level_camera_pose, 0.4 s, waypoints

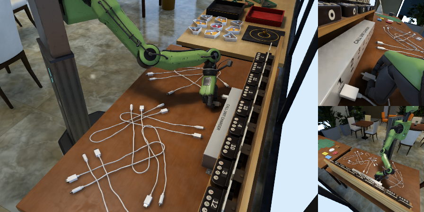R 254 735 856, 30 94 -18, -51 0 -86, 1, tips 18 35 106, 18 56 108, 6 44 63, -10 43 56. Base. Camera 1536, 0 65 76, 100 -1 0
R563684464530594482449500414001t500500500i500500500m500500500r500500500 B500500500

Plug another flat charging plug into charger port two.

R566665463541589478470491405000t500503499i501495497
